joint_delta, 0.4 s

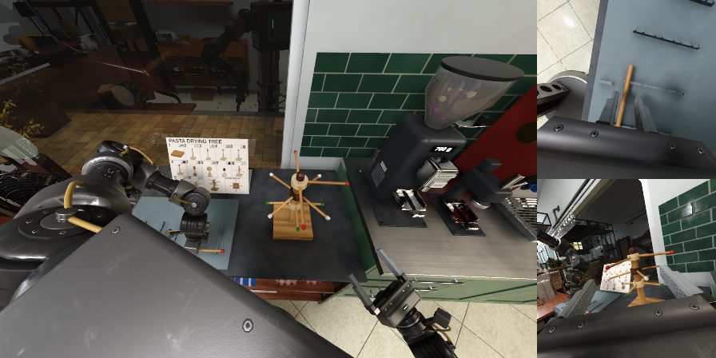R joints 22 55 -89 117 36 25 -144, 372 -130 1092, 48 84 24, 87 -50 0, 110. L joints 54 60 -110 119 -68 -41 86, 227 433 871, -12 23 -97, 90 44 -1, 28. Torso joints 917. Base. Camera 119 37 1610, 58 31 -75, 47 -88 0

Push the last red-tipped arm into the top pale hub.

L464482502448552486454500 B500500500
